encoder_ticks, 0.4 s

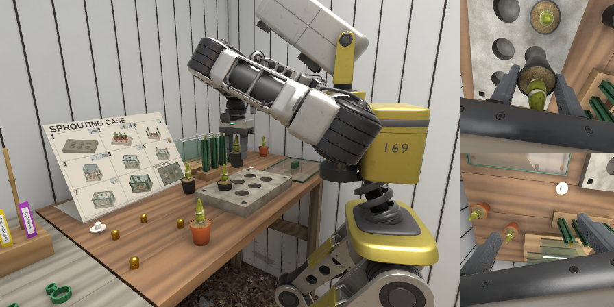R joints 144 77 -115 100 -73 115 -156, 349 -421 1061, 0 0 -100, 0 100 0, 110. L joints 117 -8 -105 85 -61 75 -23, 348 -118 936, 0 0 -100, 94 -33 0, 50. Torso joints 325. Base. Camera 93 696 1156, 31 -92 -25, -95 -32 -2
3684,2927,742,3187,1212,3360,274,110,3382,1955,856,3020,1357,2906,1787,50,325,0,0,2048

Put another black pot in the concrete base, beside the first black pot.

3684,2926,742,3186,1213,3361,274,110,3340,1933,808,3035,1319,2845,1811,43,325,0,0,2048
